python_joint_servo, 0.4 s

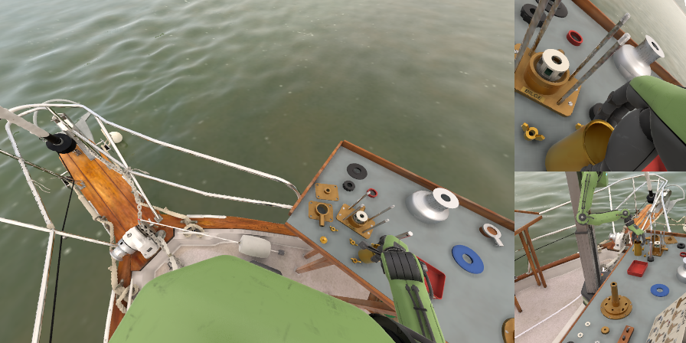R joints -21 34 119 -72 46, 359 -356 94, -6 -11 -99, 88 -48 0, 49, tips 15 14 125, 24 78 125, 6 78 126, -11 42 56. Torso joints 920. Base. Camera 117 23 772, 52 19 -83, 34 -94 0
arm.servo_j([-0.374, 0.590, 2.076, -1.252, 0.810])
arm.gripper.move(0.049)
arm.move_thumb(0.015, 0.014, 0.125)
arm.move_index(0.024, 0.078, 0.125)
arm.move_middle(0.006, 0.078, 0.126)
arm.move_ring(-0.011, 0.042, 0.056)
torso.move(0.920)
base.move(0.000, 0.000, 0.000)

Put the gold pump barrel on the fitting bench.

arm.servo_j([-0.375, 0.589, 2.077, -1.254, 0.810])
arm.gripper.move(0.063)
arm.move_thumb(0.015, 0.004, 0.125)
arm.move_index(0.024, 0.087, 0.125)
arm.move_middle(0.006, 0.088, 0.126)
arm.move_ring(-0.011, 0.041, 0.058)
